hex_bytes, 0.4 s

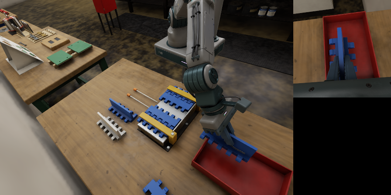R 197 465 223, 42 82 -39, -69 1 -73, 9. Base. Camera 591, -10 73 68, 99 14 0

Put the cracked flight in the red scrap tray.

9798319F67E67F17FEFEF800800800
